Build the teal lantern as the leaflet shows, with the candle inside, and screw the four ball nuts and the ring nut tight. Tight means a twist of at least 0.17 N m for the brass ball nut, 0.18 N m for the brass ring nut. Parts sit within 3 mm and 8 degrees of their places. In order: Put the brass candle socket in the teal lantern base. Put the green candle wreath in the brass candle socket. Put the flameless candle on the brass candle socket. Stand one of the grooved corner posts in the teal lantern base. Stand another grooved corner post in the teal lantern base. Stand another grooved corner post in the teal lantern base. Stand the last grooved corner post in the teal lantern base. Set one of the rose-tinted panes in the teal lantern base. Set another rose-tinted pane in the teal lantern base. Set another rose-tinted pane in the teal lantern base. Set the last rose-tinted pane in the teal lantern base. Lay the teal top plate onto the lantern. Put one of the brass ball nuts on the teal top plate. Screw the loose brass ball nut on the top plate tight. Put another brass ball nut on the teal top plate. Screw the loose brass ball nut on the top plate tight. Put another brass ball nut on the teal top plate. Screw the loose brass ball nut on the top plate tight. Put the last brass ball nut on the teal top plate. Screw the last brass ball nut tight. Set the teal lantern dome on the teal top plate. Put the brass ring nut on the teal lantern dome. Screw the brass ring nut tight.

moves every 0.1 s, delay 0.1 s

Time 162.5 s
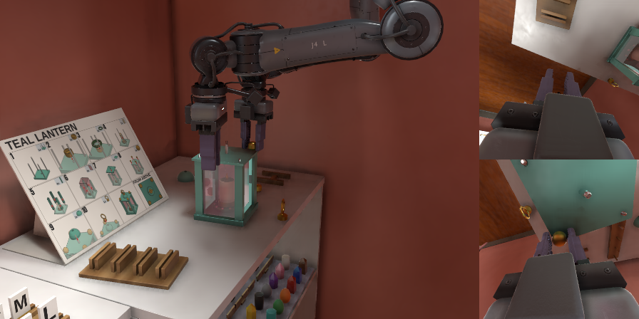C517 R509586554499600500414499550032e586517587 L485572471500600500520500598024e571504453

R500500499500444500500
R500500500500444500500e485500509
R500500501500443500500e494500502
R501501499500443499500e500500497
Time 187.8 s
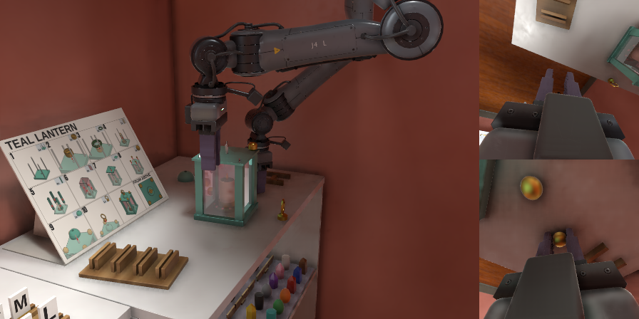C517 R514629588499600500456499590024e583516592 L485572472500600500520500598024e571504453

hold
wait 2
R500492501
R500481501
R501466500
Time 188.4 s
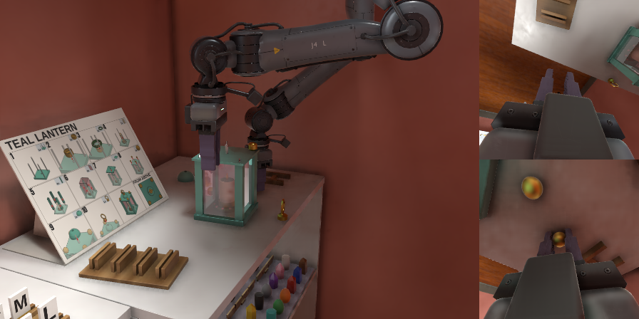C517 R514628588499600500456500590024e584516592 L485572471500600500520500598024e571504453

R500453499
R499446497500496500500
R498444494500490499500
R496447484500478499500
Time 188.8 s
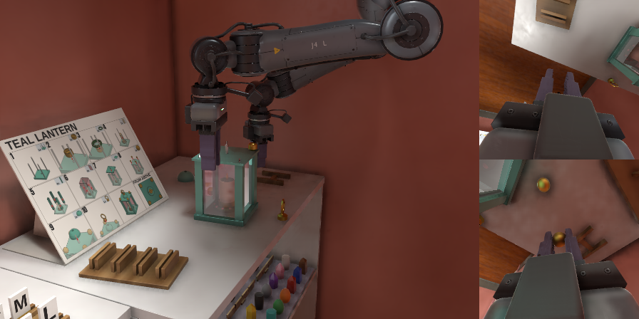C517 R514605587499600500452499588024e595515592 L485572472500600500520500598024e571504453

R493453475500466500500
R491459470500460500500
R491464467500458499500
R490471462500457499500
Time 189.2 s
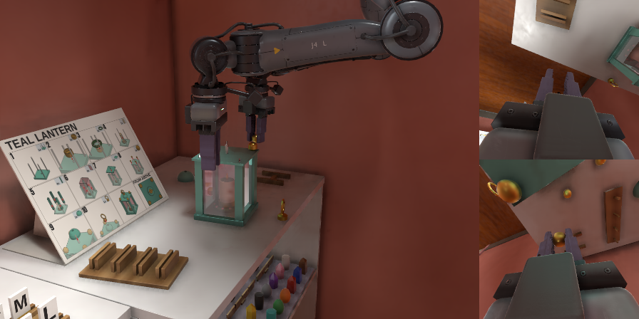C517 R511585576499600500415499553024e596515585 L485572472500600500520500598024e571504453

R489477459500457500500
R488484456500458500500
R487491453500458500500
R487495451500458499500
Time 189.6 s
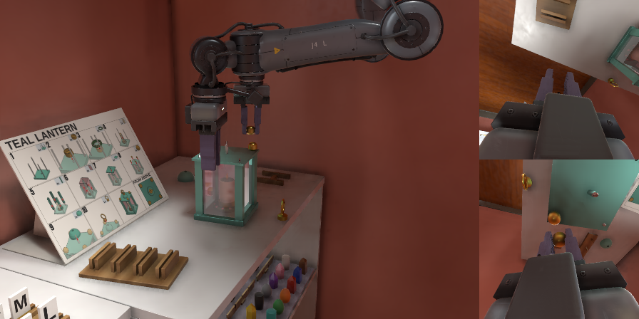C517 R507576557499600500401499490024e589517573 L485572472500600500520500598024e571504453

R487496451499458499500
R488500451499460500500e473500495
R490503456500463500500e473500504
R493505469500472500500e478500505
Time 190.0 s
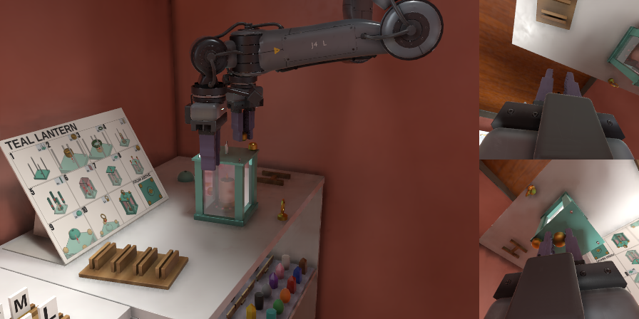C517 R502575536500600500426500432024e576517568 L485572471500600500520500598024e571504453

R495505480499483500500
R498504492499492500500
hold
hold
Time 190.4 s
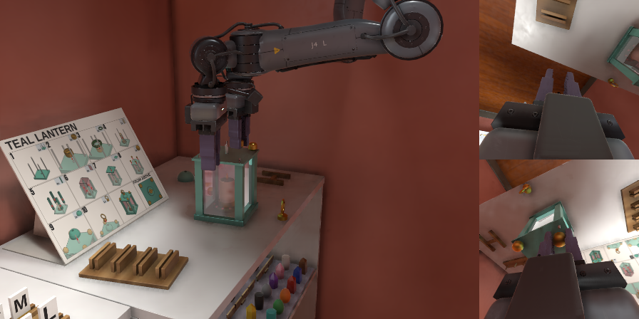C517 R500577528500600500444500417024e569517570 L485572471500600500520500598024e571504453

hold
R501506498
R502513497
R501515499
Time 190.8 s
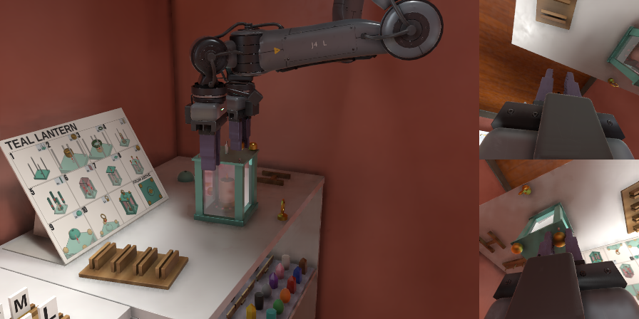C517 R500579528500600500444500417024e568517571 L485572471500600500520500598024e571504453

R500514500
R500513500
R500510500
hold
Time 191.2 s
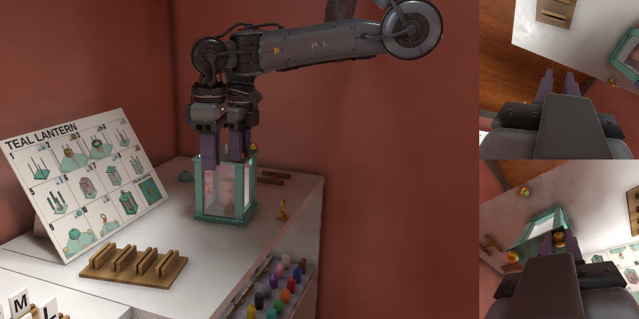C517 R500585528500600500444500417024e563517579 L485572472500600500520500598024e571504453

R500502499
hold
hold
R500502499500525500500
R499502499500549500500
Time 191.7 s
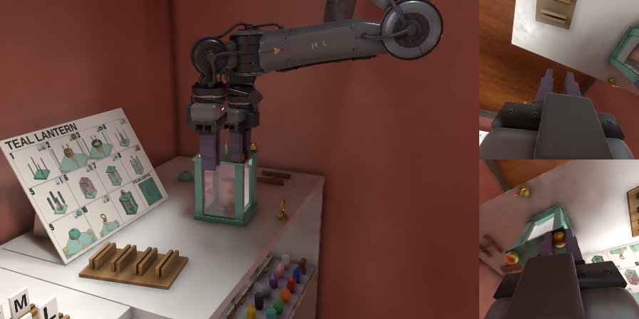C517 R500585528500600500439500420024e563517579 L485572472500600500520500598024e571504453

R499502500500557500500
R499502500500558500500
R500502500500558500500
R500502501499558500500
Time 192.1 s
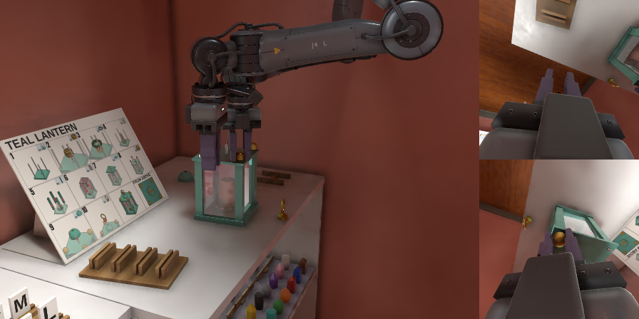C517 R500585528500600500401500484024e570517578 L485572472500600500520500598024e571504453

R500502501499558500500
R500502501500558500500
R501502501500558500500
R501502501500558500500
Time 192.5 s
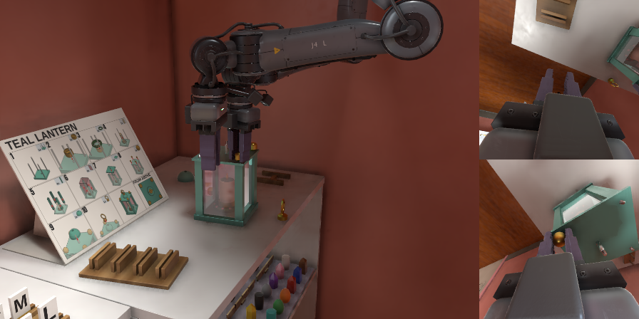C517 R500586528500600500433500574024e574518578 L485572471500600500520500598024e571504453

R502502501500558500500
R502502501500558500500
R502501501500558499500
R503501500500558499500
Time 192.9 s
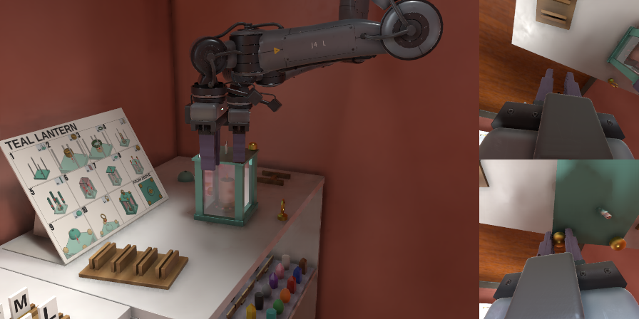C517 R500586528499600500503500600024e575518576 L485572471500600500520500598024e571504453

R503501500500558499500
R503501500499558499500
R503501499499558500500
R503501499500558500500
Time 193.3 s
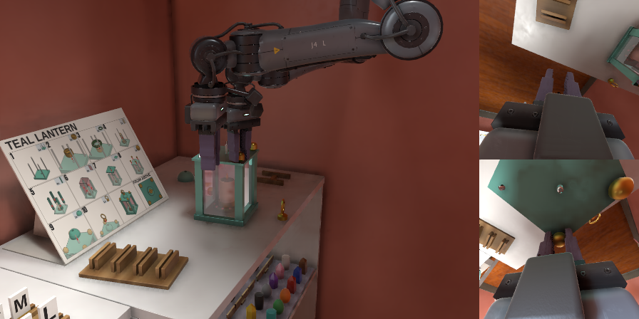C517 R500586529500600500586500551024e575518572 L485572471500600500520500598024e571504453

R503501498499558499500
R502501498499558499500
R502501498499557500500
R502501497500558500500e500496478
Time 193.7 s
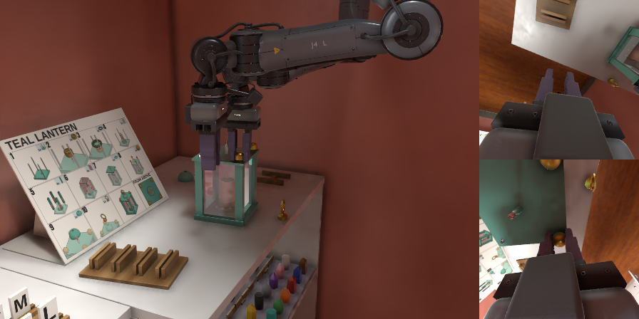C517 R500586529500600500594500466024e573517565 L485572472500600500520500598024e571504453

R502501497500559499500e500497487
R502501497499555499514e501499493
R501501497499540500508e502500497
R501501498499523500500
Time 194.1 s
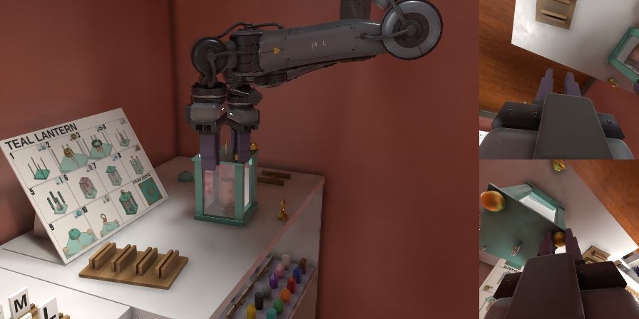C517 R500586528500600500538500408024e572516559 L485572472500600500520500598024e571504453

R501501498499510500500e502499498
hold
hold
hold
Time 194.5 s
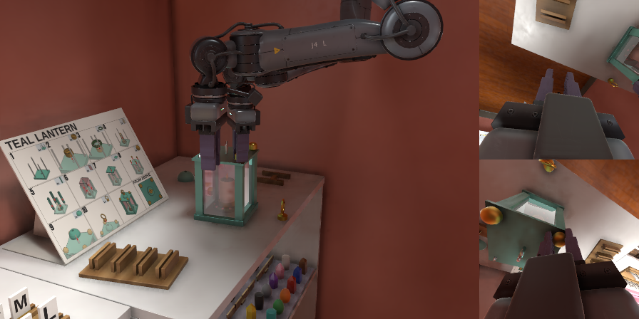C517 R500586528500600500525500403024e573516559 L485572472500600500520500598024e571504453

hold
R500499500500501500500
hold
R500500500
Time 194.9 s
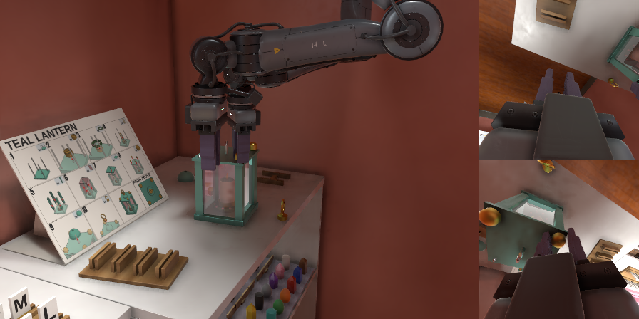C517 R501586528500600500525500403032e573516559 L485572472500600500520500598024e571504453

hold
R500500500500496500500
R499500500500475500500
R499500500500453500500
R500501501500445500500
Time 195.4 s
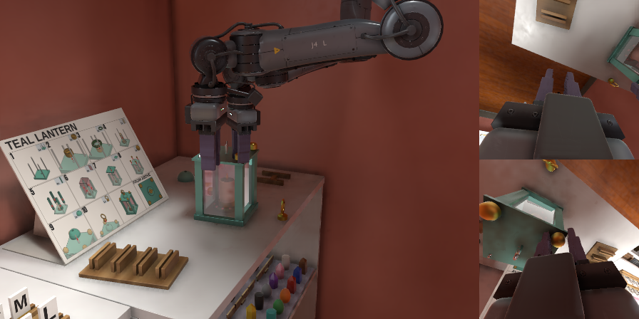C517 R500586528500600500541500409032e573516561 L485572471500600500520500598024e571504453

R500501500500443500500
R500500500499443500500
R500500501499443500500
R500500500500444500500
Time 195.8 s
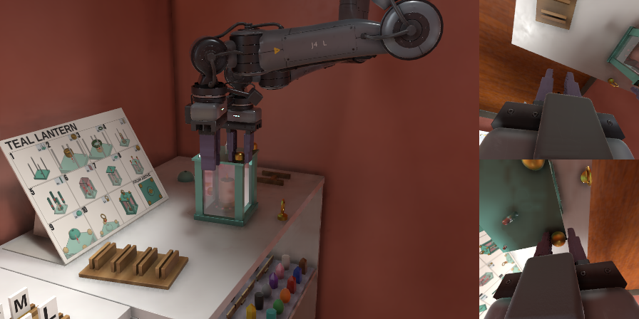C517 R500586528500600500596500473032e574517570 L485572472500600500520500598024e571504453

R500500500500444500500
R500500500499443500500
R500500500499443500500
R500500500500444500500
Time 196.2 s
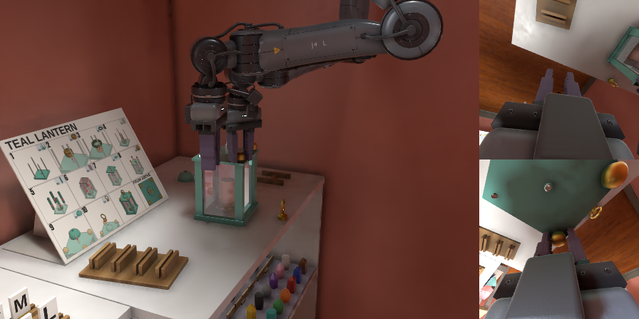C517 R500586528500600500582500557032e575518575 L485572472500600500520500598024e571504453

R499500500500444500500
R499500500500443500500
R500500500500443500500
R500500500500443499500
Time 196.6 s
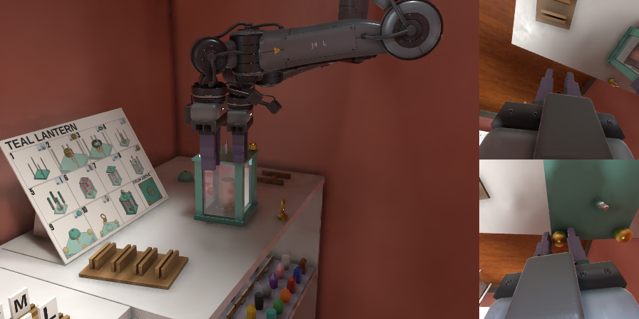C517 R500586528500600501508499600032e575518578 L485572472500600500520500598024e571504453

R500501500500443499500
R500500499499444500500
R500500500499444500500e487499502
R500500500500443500500
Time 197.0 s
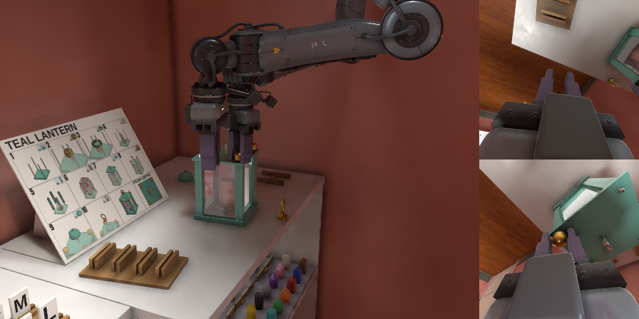C517 R500586528500600500436499577032e572518579 L485572471500600500520500598024e571504453

R499500500500443500500
R500500499500443499500
R500500500501444500500
R500500500500444500500
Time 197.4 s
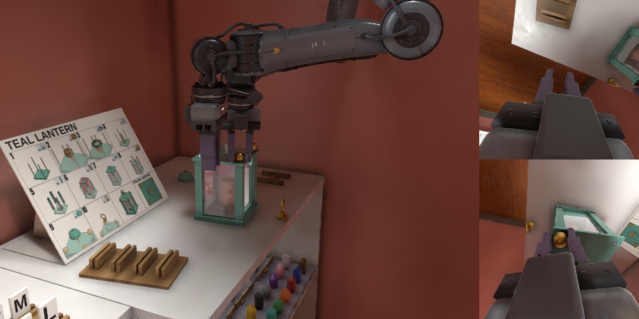C517 R500586528499600500400499498032e564517580 L485572472500600500520500598024e571504453

R500500501500446499482
R500500500500461499500
R500500500500479500500
R501500500500491500500
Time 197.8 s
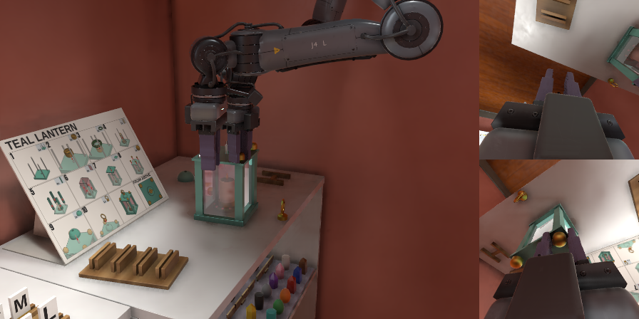C517 R500586528500600500437500422032e554514584 L485572472500600500520500598024e571504453

R500500500
hold
hold
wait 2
R500500500500525500500
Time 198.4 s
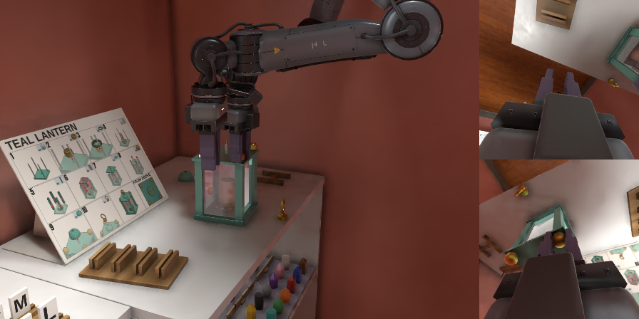C517 R500586528500600500444500417024e552514585 L485572472500600500520500598024e571504453

R500501500500549500500
R500501500500557500500
R500501500500557500500
R501501501499557500500
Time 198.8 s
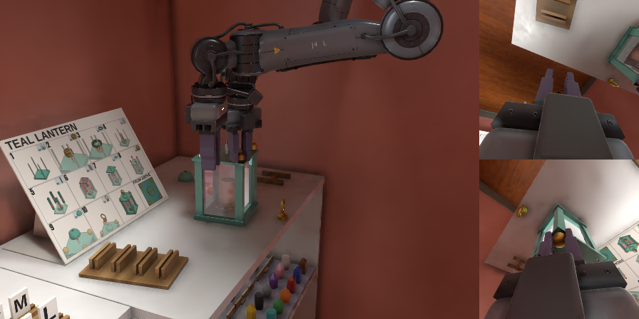C517 R500586528499600500407499463024e561516581 L485572472500600500520500598024e571504453

R501501501499558500500
R501501501500558499500
R501501501500558499500
R502501501500558499500
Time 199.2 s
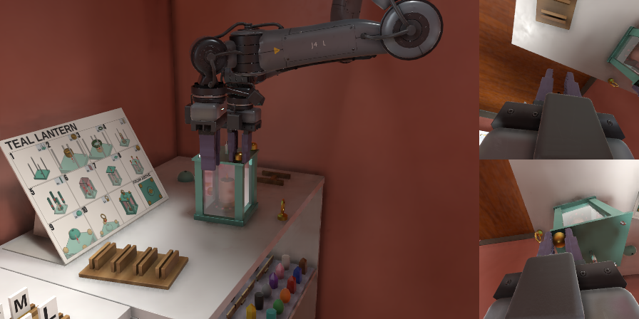C517 R500586528499600500408499538024e569517579 L485572471500600500520500598024e571504453

R502501500500558500500
R502501500499557500500
R502501500499557500500
R502501500500558499500
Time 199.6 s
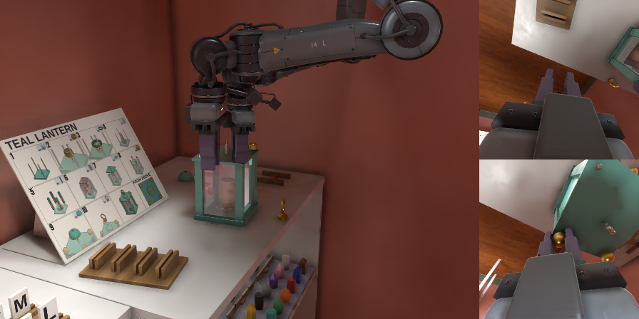C517 R500586528499600500482499598024e574518578 L485572472500600500520500598024e571504453

R503501499499558499500
R503501499499558500500
R502501499500557500500
R502501498500557499500
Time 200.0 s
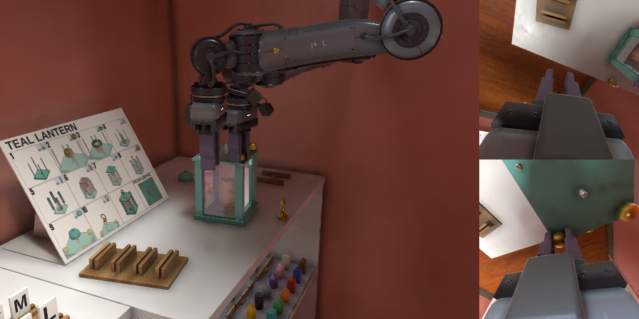C517 R500586528500600500565500576024e575518576 L485572472500600500520500598024e571504453

R502501498500558500500
R502501498500558500500
R502501498499557500500
R501501498499557500500
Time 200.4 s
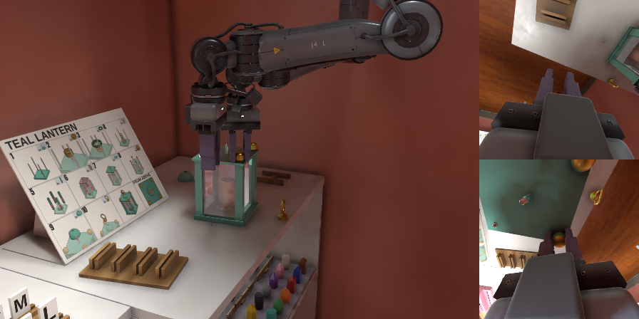C517 R500586529500600501600500498024e574518572 L485572472500600500520500598024e571504453

R501500498500557500500e497498483
R501500498500557500500
R500500498499555500515
R500500498499540500508e499497481
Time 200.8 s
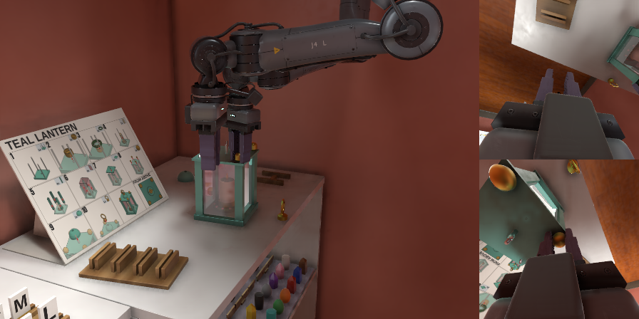C517 R500586529500600500562500422024e573517564 L485572472500600500520500598024e571504453

R500500498500523500500
R500500498500511500500
hold
hold
